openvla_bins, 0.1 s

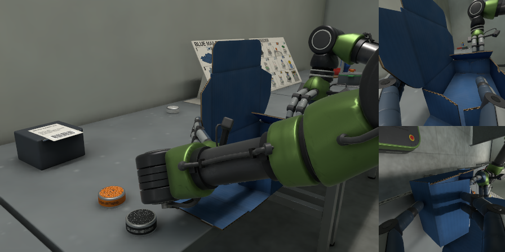R 273 1 780, -51 80 -32, -45 -57 -69, 71, tips 0 -44 146, 12 43 146, -12 43 147. L 84 25 667, 27 -34 90, 93 33 -15, 126, tips 0 76 145, 12 -74 147, -12 -74 146. Base. Camera 317, 1 -95 -30

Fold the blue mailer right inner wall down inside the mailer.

128 129 128 134 130 123 141 128 128 128 128 127 128 128 128 128 128 128 128 128 128 128 255 128 128 128 128 128 128 128 128 128 128 128 128
